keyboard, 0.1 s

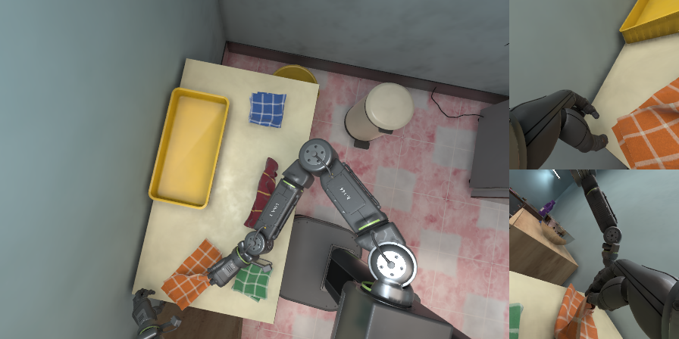R -119 902 -275, -45 80 -39, -61 -60 -52, 0, tips 11 36 104, 17 41 105, 4 41 106, -11 38 102, -23 40 91. L -313 924 -340, 6 100 -1, 76 -5 -65, 40, tips 13 -19 105, 17 -60 105, 3 -83 105, -11 -84 102, -23 -82 89. Base. Camera 995, 0 100 8, 100 0 0

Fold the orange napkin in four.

L> x1
